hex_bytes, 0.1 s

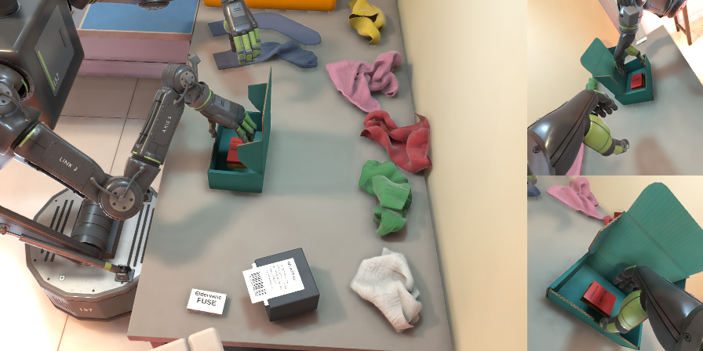R -79 998 897, 1 100 -1, 100 -1 -3, 71, tips 15 4 124, 21 90 126, 4 90 125, -12 91 122, -27 92 108. L -65 941 1140, 7 99 -15, -37 17 91, 60, tips 15 -9 125, 21 -85 125, 4 -85 126, -13 -84 122, -27 -87 110. Base. Camera 1853, 0 79 61, 100 0 0

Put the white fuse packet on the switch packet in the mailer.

72575D7CA8008008004258008008008008008008008008008008008008008008008008008008008008005E8800800800800800800800800800800800800800800800800800800
